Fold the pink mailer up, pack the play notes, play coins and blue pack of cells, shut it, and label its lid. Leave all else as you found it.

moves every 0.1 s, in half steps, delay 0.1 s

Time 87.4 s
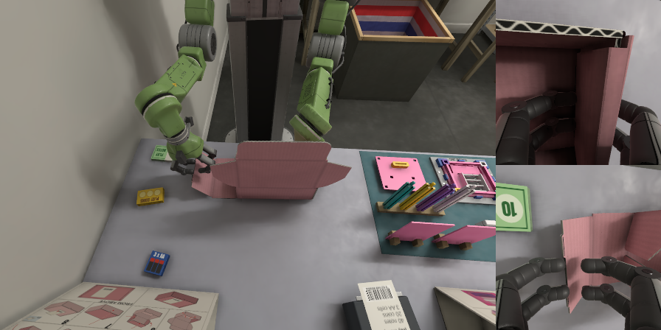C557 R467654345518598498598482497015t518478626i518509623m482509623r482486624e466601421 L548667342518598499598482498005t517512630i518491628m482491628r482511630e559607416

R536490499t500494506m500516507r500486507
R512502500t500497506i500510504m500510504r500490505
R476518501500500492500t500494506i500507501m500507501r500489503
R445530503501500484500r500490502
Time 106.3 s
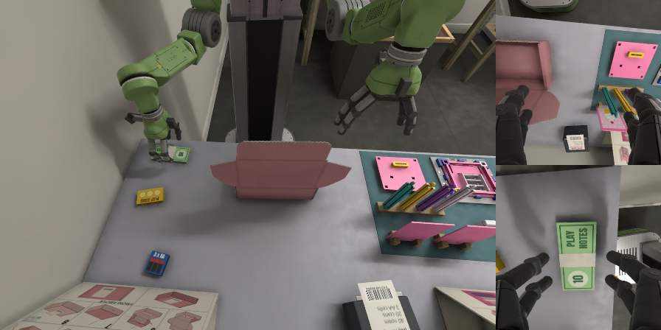C557 R437657368500600500513500599076t518454647i518546647m482546647r482454646e467599439 L574608344500598483600500497126t518574647i518426647m482426646r482574647e570586421

R495526497
R498532498
R498528500
R500518502
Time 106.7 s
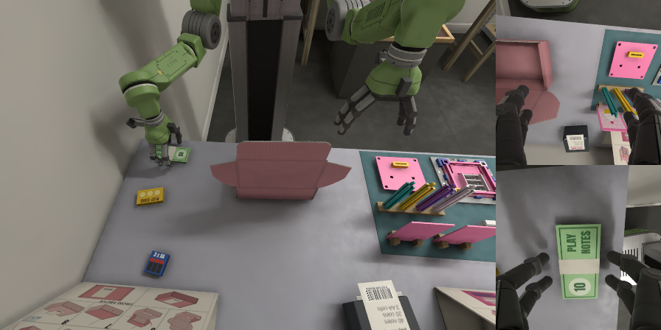C557 R436662367500600500513500599076t518454647i518546647m482546646r482454646e467600438 L574608344500598483600500497126t518574647i518426647m482426646r482574647e570586421

hold
hold
Rt500502500i500497500m500497500r500503500
Rt500508500i500492500m500491500r500509500
Rt500511500i500488500m500488500r500512500
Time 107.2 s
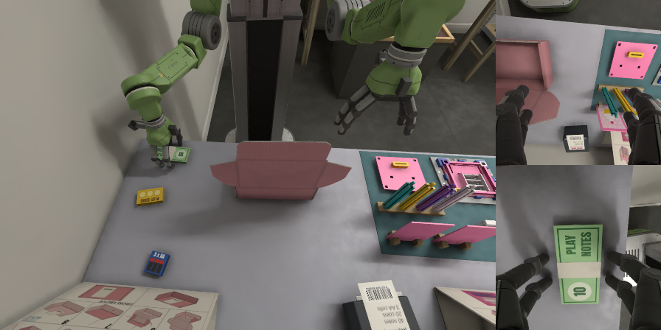C557 R436664367500600500513500599075t518454647i518546647m482546646r482455646e467601438 L574608344500598482600500497126t518574647i518426647m482426646r482574647e570586421

Rt500512500i500488500m500488500r500512500
Rt500511500i500488500m500489500r500511500
Rt500503499i500495499m500495499r500505499
Rt500506498i500489498m500488498r500511498
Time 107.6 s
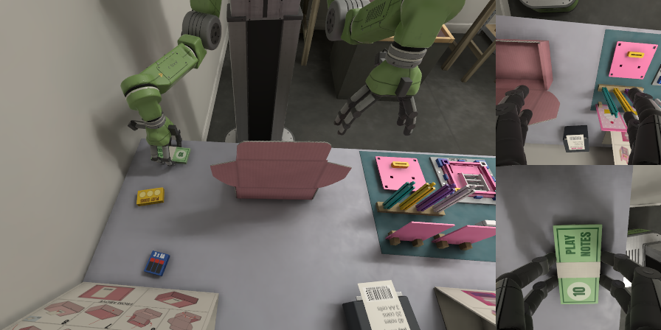C557 R436664367500600500513500599054t518466647i518536647m482535647r482465647e467601438 L574608344500598483600500497126t518574647i518426647m482426646r482574647e570586421

Rt500510497i500483496m500482496r500517496
Rm500483496
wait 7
R500456502502500500500
R504414499504502499500
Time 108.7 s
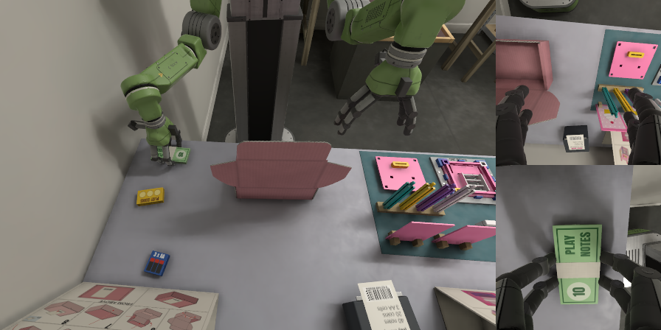C557 R436664367500600500513500599053t518465646i518534646m482534646r482465646e467601438 L574608344500598483600500497126t518574647i518426647m482426646r482574647e570586421

R527402493504514501500
R554418485506530501500
R575432479506542501500
R584438473504548501500
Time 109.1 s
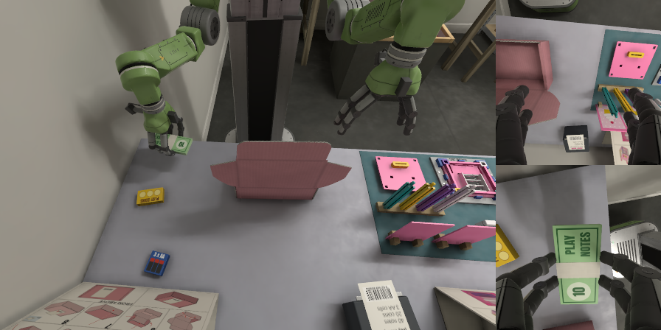C557 R443646365499600503526497596053t518465646i518534646m482534646r482465646e467596436 L574608344500598483600500497126t518574647i518426647m482426646r482574647e570586421

R590446472502550500500
R594454471502554500500
R598474472500560500500
R602490471498564500500
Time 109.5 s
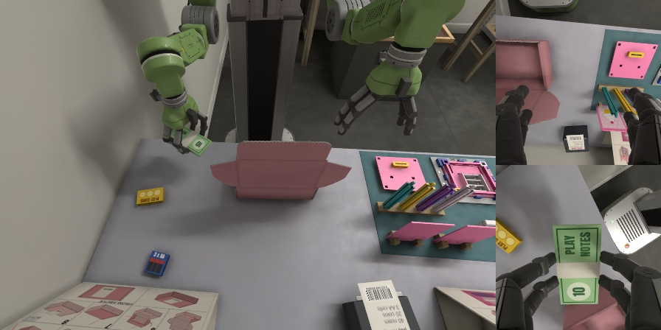C557 R462636359499600504559497580053t518465646i518534646m482534646r482465646e468593431 L574608344500598483600500497126t518574647i518426647m482426646r482574647e570586421

R604500471498566500500
R606500471498566498500
R606502471496566499500
R606502471496566501500
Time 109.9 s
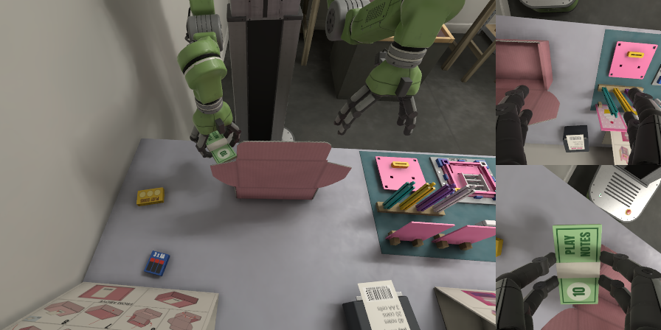C557 R483636353500600503589499545053t518465646i518534646m482534646r482465646e472596424 L574608344500598483600500497126t518574647i518426647m482426646r482574647e570586421

R606502471496566501500
R605502473496562499500
R596510479496544499500
R588520482498524498500
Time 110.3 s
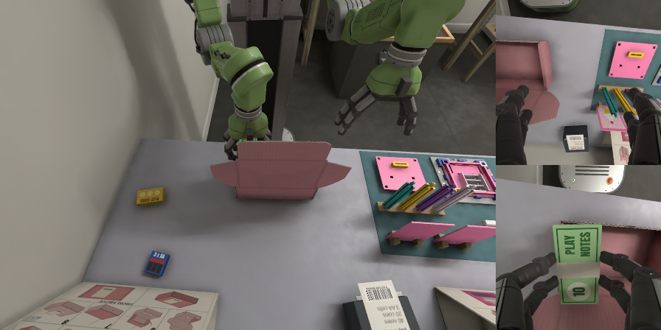C557 R504637346499600501600501503053t518465646i518534646m482534646r482465646e479599416 L574608344500598482600500497126t518574647i518426647m482426646r482574647e570586421

R581526488
R573526489
R546518495
R518506500
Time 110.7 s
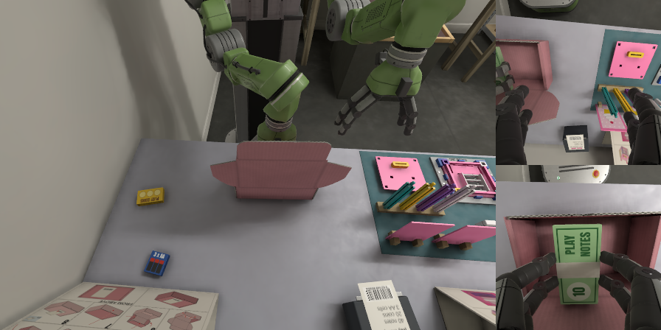C557 R520642343499600501600501497053t518465646i518534646m482534646r482465646e486600410 L574608344500598482600500497126t518574647i518426647m482426646r482574647e570586421

hold
hold
hold
hold
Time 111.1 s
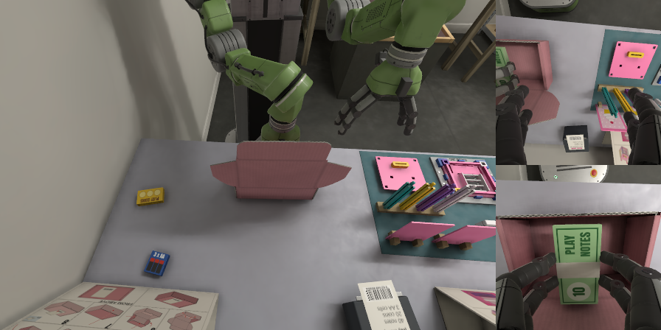C557 R521642344500600500600500497053t518465646i518534646m482534646r482465646e487600410 L574608344500598482600500497126t518574647i518426647m482426646r482574647e570586421

R498500498
hold
hold
hold
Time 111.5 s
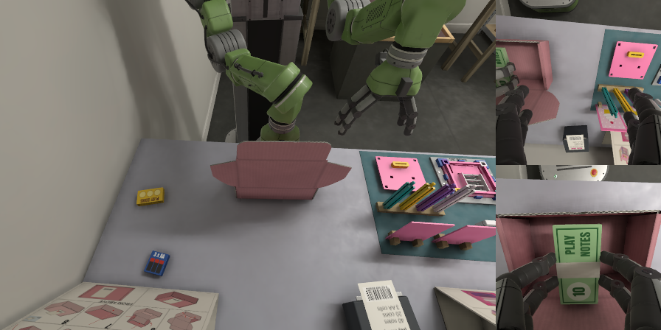C557 R521643343500600500600500497053t518465646i518534646m482534646r482465646e487600409 L575608344500598483600500497126t518574647i518426647m482426646r482574647e570586421

R498534502
R498570500
R498588502
R500576500
